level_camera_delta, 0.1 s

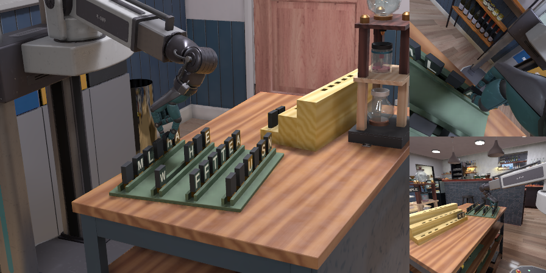R -127 597 1735, 5 100 -2, -93 5 37, 0, tips 15 38 121, 16 61 122, 7 32 74, -8 28 66, -17 31 57. Camera 664, -2 33 94, 100 5 0

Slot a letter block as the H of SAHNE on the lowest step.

R500500500t502513495i502486496m500500497r500500497l500500500
